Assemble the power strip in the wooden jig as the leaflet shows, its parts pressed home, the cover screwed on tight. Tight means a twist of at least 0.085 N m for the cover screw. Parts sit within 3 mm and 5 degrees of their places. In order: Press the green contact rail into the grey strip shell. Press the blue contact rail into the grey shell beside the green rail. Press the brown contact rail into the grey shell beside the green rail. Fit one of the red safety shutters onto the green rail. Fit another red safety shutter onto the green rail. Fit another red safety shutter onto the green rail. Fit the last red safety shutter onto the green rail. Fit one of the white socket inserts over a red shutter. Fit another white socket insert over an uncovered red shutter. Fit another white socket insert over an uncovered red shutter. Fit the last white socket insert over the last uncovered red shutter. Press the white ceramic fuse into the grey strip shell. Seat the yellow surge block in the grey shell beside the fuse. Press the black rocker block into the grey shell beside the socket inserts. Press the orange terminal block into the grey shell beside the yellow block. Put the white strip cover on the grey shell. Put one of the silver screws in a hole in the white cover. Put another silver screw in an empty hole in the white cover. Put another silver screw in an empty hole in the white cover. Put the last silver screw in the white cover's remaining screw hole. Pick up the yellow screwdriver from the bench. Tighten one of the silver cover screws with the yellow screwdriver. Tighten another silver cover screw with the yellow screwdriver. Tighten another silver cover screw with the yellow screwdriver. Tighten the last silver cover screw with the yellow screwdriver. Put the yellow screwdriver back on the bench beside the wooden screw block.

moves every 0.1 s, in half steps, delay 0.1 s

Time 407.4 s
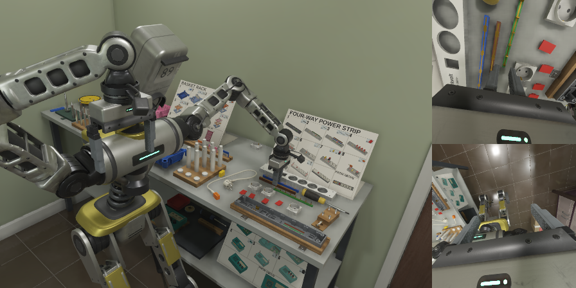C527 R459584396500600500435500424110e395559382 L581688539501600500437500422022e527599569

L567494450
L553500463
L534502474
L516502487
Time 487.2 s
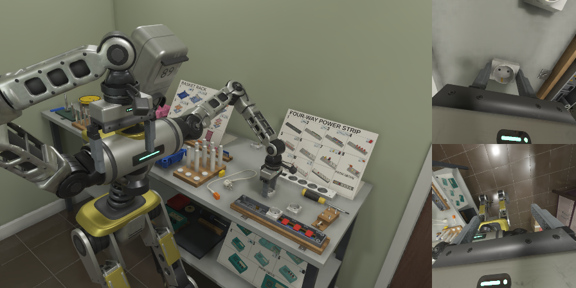C527 R459584396500600500435500424110e396560382 L569698532500600500438500422052e525601571

L500500500500500500490
L500500500500500500490
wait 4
L500484498
L501466492
L505452471
L510446450
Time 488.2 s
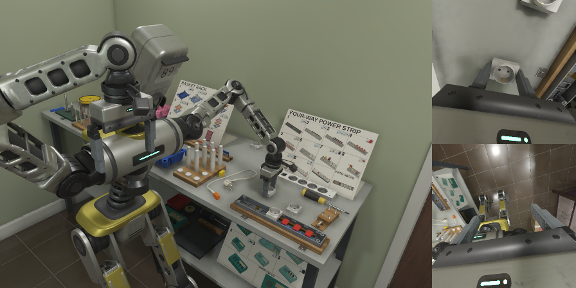C527 R459584396500600500435500424110e396560382 L569693531500600501438501422052e524599571

L512452427
L514460413
L514472404500502502500
L516480400
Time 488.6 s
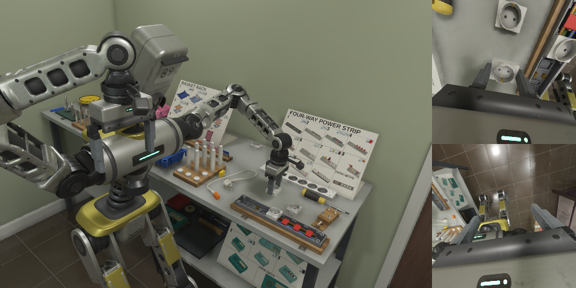C527 R459584396500600500435500424110e396560382 L571683514500600501438501422052e531611568

L515488398
L516492400
L515500408
L513506419e536556427
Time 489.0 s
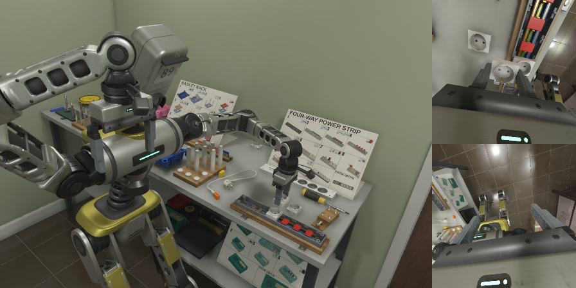C527 R459584396500600500435500424110e396560382 L574680492499600500437500422052e542634553

L508510440
L506510461
L503508481
hold
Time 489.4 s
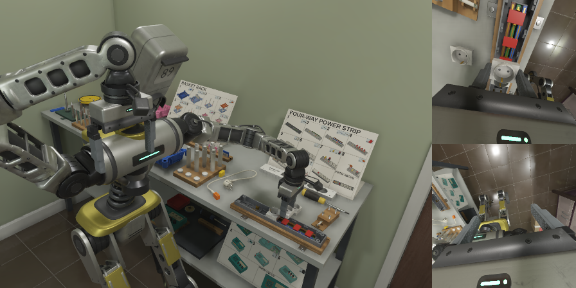C527 R459584396500600500435500424110e396560382 L576682481499600501437500422052e546639544

hold
hold
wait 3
L500510500494498499500
L500520498487498496500
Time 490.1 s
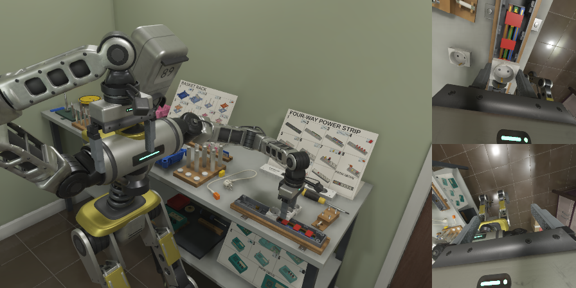C527 R459584396500600500435500424110e396560382 L576683480499600500437500422052e545639545

L500524498489498496500
L500524498493500497500
L500518500
L502512502
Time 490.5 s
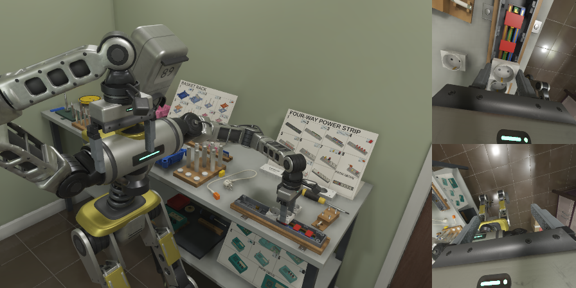C527 R459584396500600500435500424110e396560382 L576688480501600493438496422052e543639549

L505506503
L505504505
L503502506504500497500
L500502502507498495500
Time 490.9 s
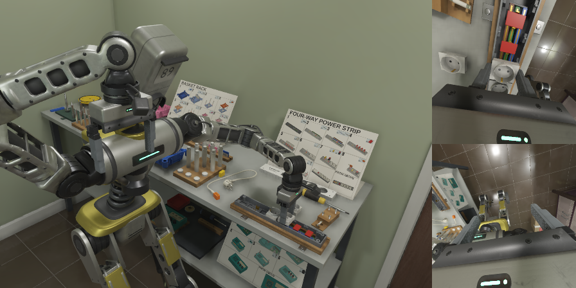C527 R459584396500600500435500424110e396560382 L576689481502600493438496422052e543639549

L495502505
L491502506502500500500
L494502503503500504500
L496504501505500507500
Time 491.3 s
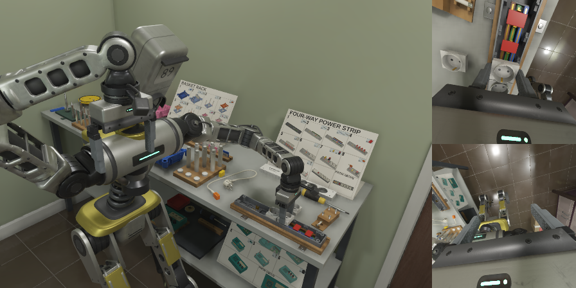C527 R459584396500600500435500424110e396560382 L576689481504600495438499422052e543640548

L498506500507500507500
L500506500505500507500
L500502500503500506500
hold
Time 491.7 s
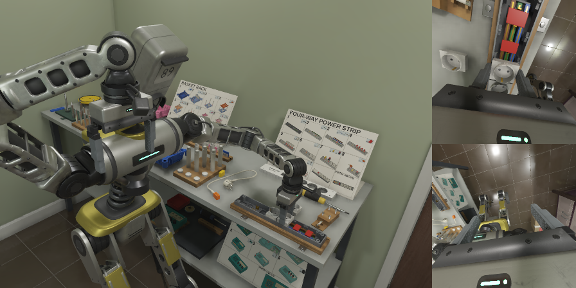C527 R459584396500600500435500424110e396560382 L576690481499600499438499422052e544641545

hold
L500508500
L500512500
L500516500
L500520500
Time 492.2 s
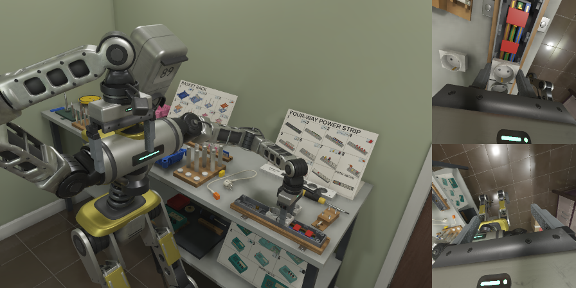C527 R459584396500600500435500424110e396560382 L576690481499600500438499422052e544641545

L500522500
hold
hold
L500512500
L500506500500500502510
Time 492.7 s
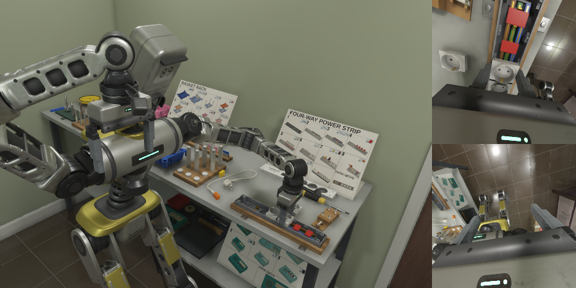C527 R459584396500600500435500424110e396560382 L576690481500600500438500422052e544641545

hold
hold
L500500500
hold
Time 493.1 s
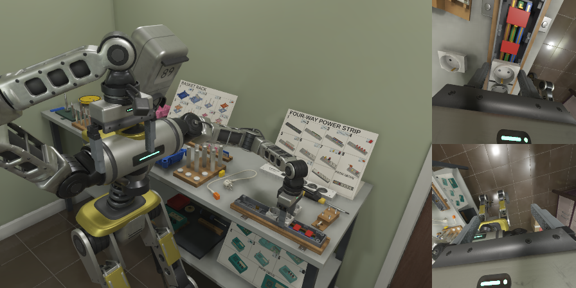C527 R459584396500600500435500424110e396560382 L576691481499600500438500422062e544642545

hold
hold
L500486500
L500474500
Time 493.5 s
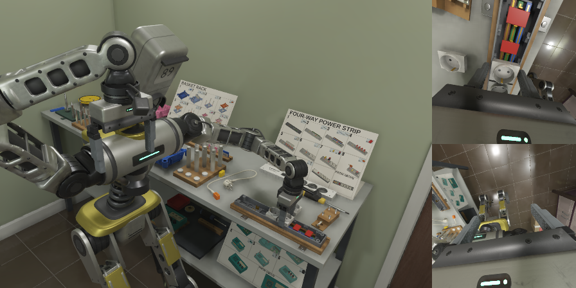C527 R459584396500600500435500424110e396560382 L576690481499600500438499422062e544641545

L500466502
L503464508500500500506
L517472528
L528482548500502498500
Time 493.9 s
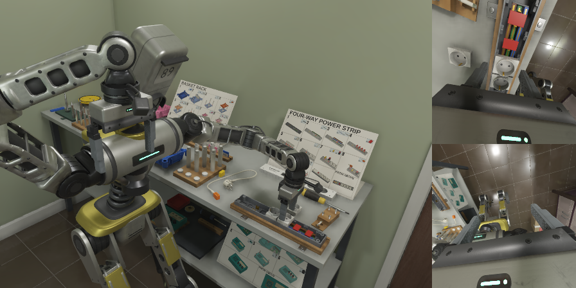C527 R459584396500600500435500424110e396560382 L577683484499600500438499422068e545638547

L538494567
L543504576500502500500
L543512576500502500500
L538514567500502498500
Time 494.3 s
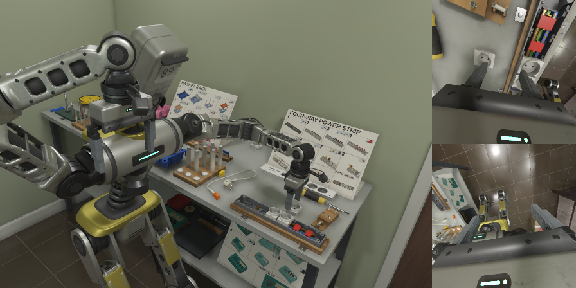C527 R459584396500600500435500424110e396560382 L586683499500600500437500423068e541632555

L526512548500502498500
L517508530
L509506515
hold
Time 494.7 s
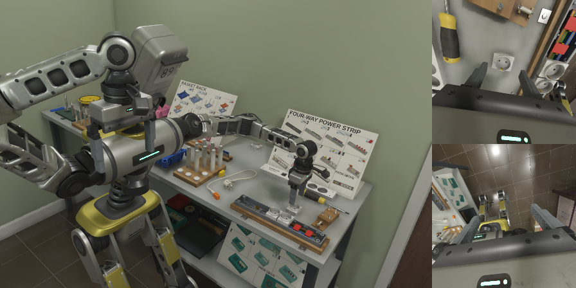C527 R459584396500600500435500424110e396560382 L591685506500600499436500423068e540630558

hold
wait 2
L500516500
L500532500
L500544500
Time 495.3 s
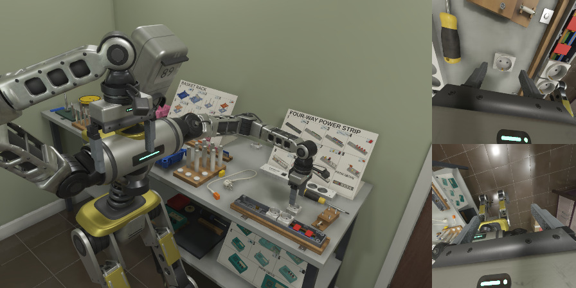C527 R459584396500600500435500424110e396560382 L591687506500600500436500423068e540631558

L500548502
L500540502502500500500
L500528500
L500514498
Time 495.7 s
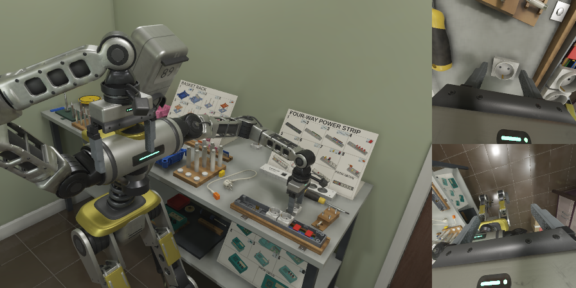C527 R459584396500600500435500424110e396560382 L591696507500600500436500423068e540634557

hold
hold
L500500500500500500460
L500500502500500500460
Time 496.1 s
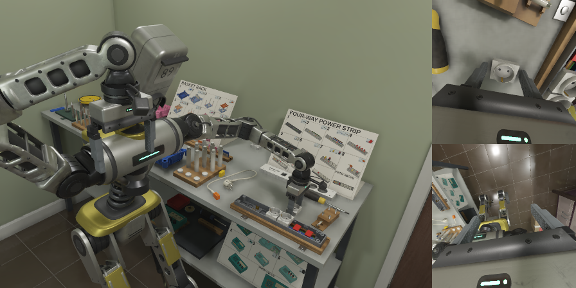C527 R459584396500600500435500424110e396560382 L591697506500600500436501423060e540634557

L500500502500500500460
L500500500500500500490
L500500500500500500490
L500500500500500500490
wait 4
L500482498
L499462492
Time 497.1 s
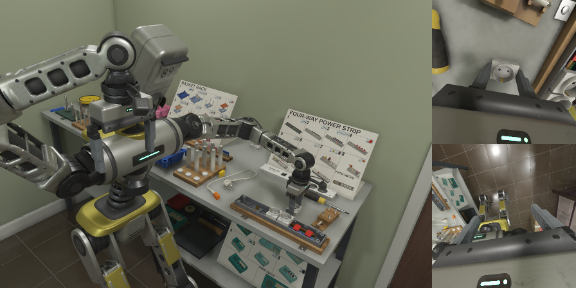C527 R459584396500600500435500424110e396560382 L591697507500600501436501423052e540633557

L497444470
L493436444500498502500
L488444419
L486460403500498502500
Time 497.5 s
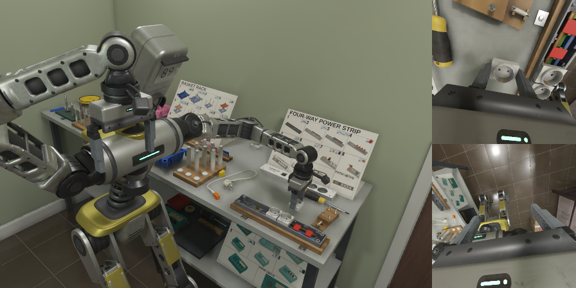C527 R459584396500600500435500424110e396560382 L590685498500600500437500422052e543636550

L483480399e532526428
L484494407
L490504431498498500500
L495508456
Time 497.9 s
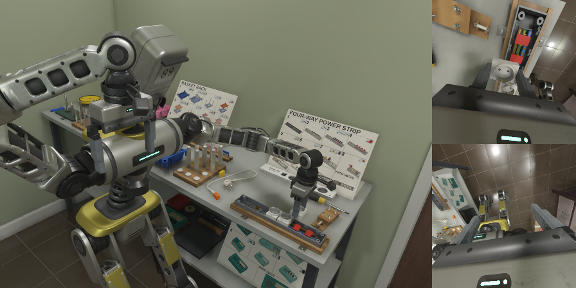C527 R459584396500600500435500424110e396560382 L586681477499600501437500422052e549641536

L496508478
hold
L500500500
hold
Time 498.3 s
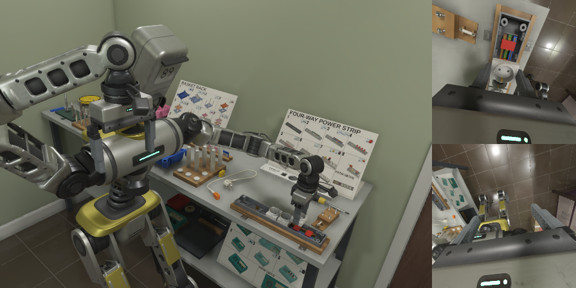C527 R459584396500600500435500424110e396560382 L585682473499600500438499422052e549642534

hold
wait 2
L500510498496500499500
L498522498491502495500
L498526498491502495500
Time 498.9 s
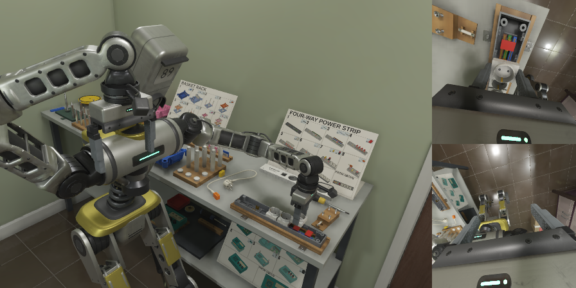C527 R459584396500600500435500424110e396560382 L585685473500600497437498422052e548643536

L500522498493500497500
L500518498
L500512500
L503506504
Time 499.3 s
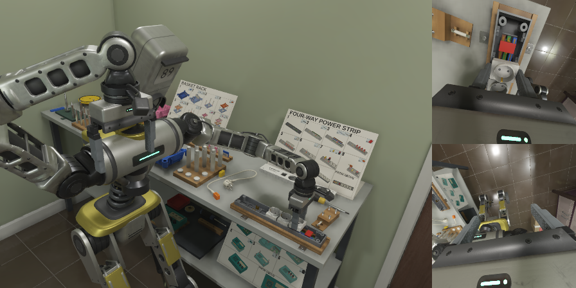C527 R459584396500600500435500424110e396560382 L585688473502600494437496422052e547644537

L505502507
L505502505504500497500
L500502502507500495500
L496502503
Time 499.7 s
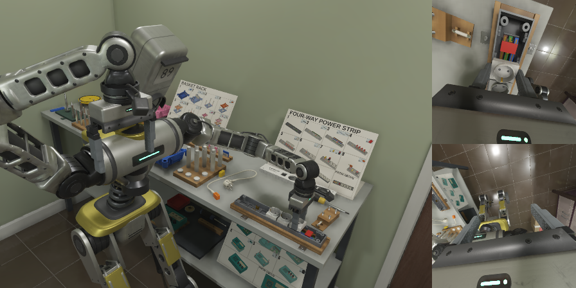C527 R459584396500600500435500424110e396560382 L585689473503600496437499422052e547644537

L493502505
L494502503502500502500
L496504503505500507500
L498504502508500509500
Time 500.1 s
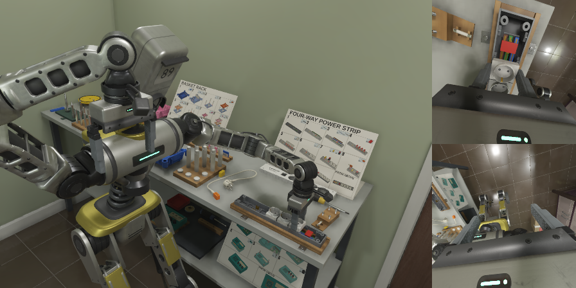C527 R459584396500600500435500424110e396560382 L585689474503600498437500422052e547644537

L498506500507500507500
hold
hold
L498502500500500502500
hold
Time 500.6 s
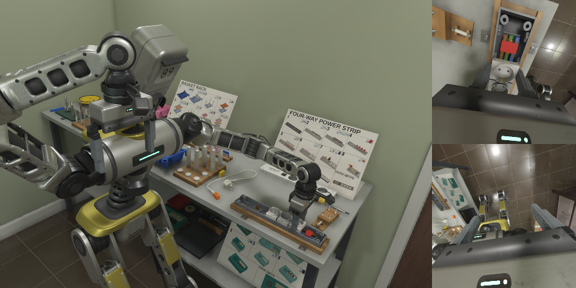C527 R459584396500600500435500424110e396560382 L585689474500600500437500422052e548644534

hold
L498508500
L498512502
L498516502
L498520502
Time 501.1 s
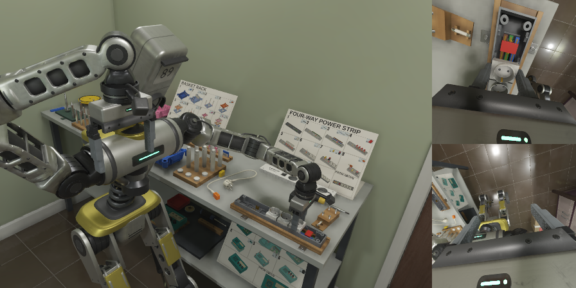C527 R459584396500600500435500424110e396560382 L585689474500600500437500422052e548644534

L498522502
hold
L498520502
hold
L498518502
L498514502
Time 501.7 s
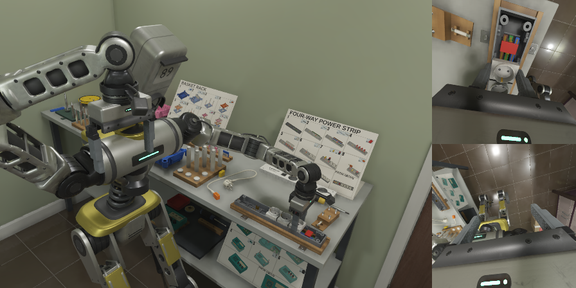C527 R459584396500600500435500424110e396560382 L585690473500600500437500422052e548644534

L498508502500500502510
hold
L500502500
hold
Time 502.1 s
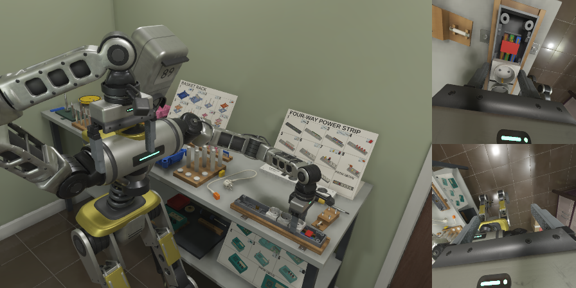C527 R460584396500600500435500424110e396560382 L585691474499600501437500422062e548645535

hold
hold
L500484500
L498470500
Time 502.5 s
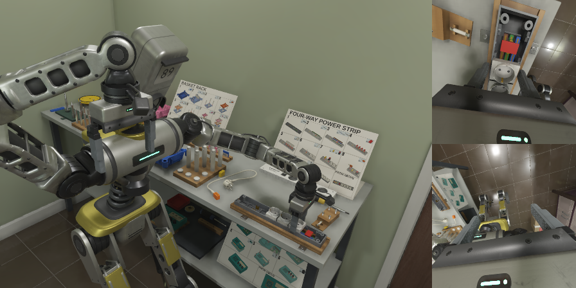C527 R460584396500600500435500424110e396560382 L585689474499600500437500422062e548644534

L492462499502504502500
L482462503502508502500
L473464531505520505500
L469464568507532507506
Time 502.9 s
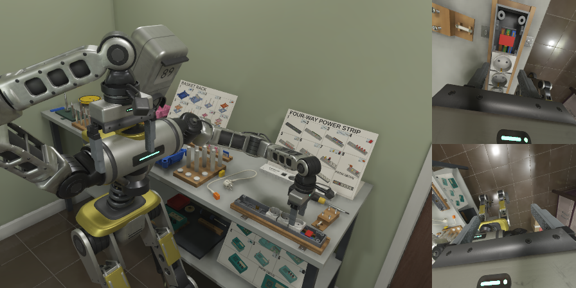C527 R459584396500600500435500424110e396560382 L581681476498600503431501427062e548641537

L466466601510542509500
L468468621512548510500
L472472633514548510500
L474476636513548508500
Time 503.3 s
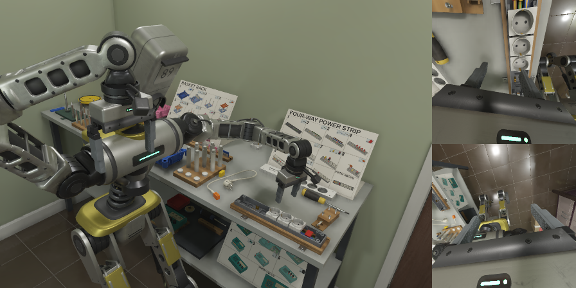C527 R459584396500600500435500424110e396560382 L575674501495599512411501454068e541629556

L479480637513548508500
L481482639513546506500
L483486639515544504500e418380552
L485486638514544502500
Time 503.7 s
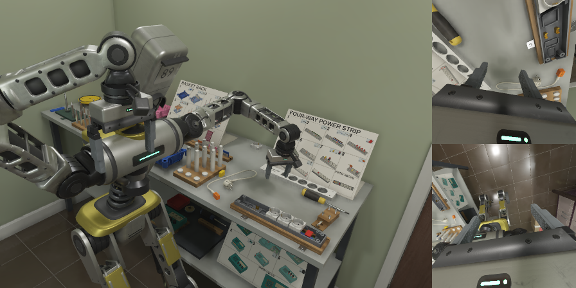C527 R459584396500600500435500424110e396560382 L571670532497597524401500488068e526604571

L489490638512544502500
L489492638512542502500
L491494637514540498500
L491498637514540498500
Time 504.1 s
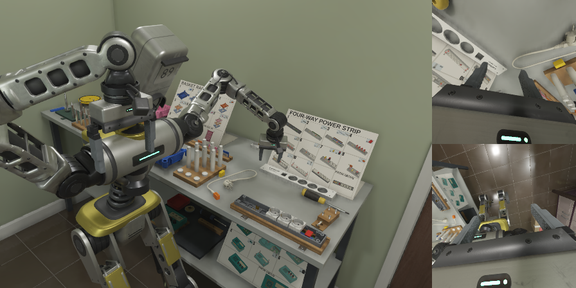C527 R459584396500600500435500424110e396560382 L569669562507594533402500519068e508587576

L493502637512540498500
L495504637511538496500
L496506634511536494500
L498510634509534494500e460514515
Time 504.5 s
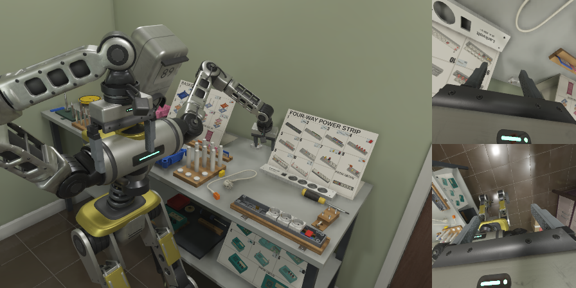C527 R459584396500600500435500424110e396560382 L568670592519591537411500546068e496583577

L500518634510532496500e471528519
L500524634509530494500
L504528629507526495500
L505532625505522495500
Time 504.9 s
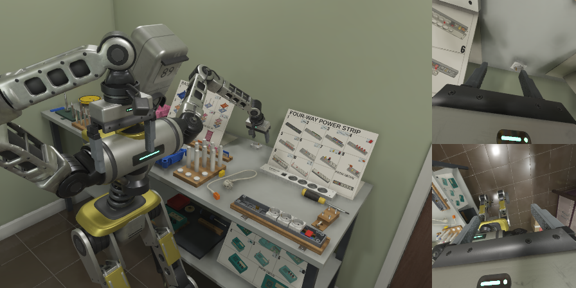C527 R459584396500600500435500424110e395559382 L568674621531588537424500565068e491591582

L508538608504516497500
L509538588504510497500
L508530561
L509522539
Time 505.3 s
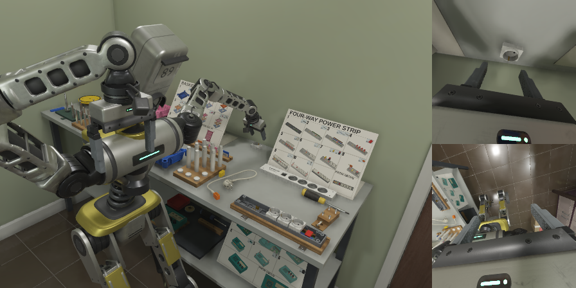C527 R459584396500600500435500424110e396560382 L570682641535587536429500571068e495607585

L507512517
hold
L502498500500500500500
hold
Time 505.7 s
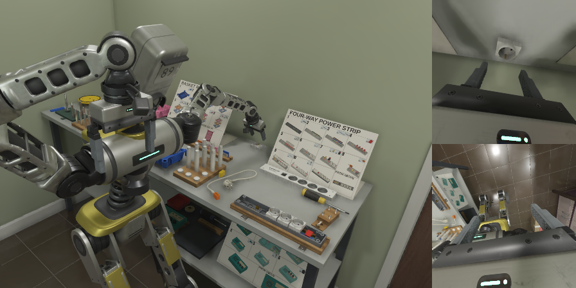C527 R459584396500600500435500424110e396559382 L570683644535587536429500571068e496609585

hold
hold
L500516498500502500500
L498534498
L498548498
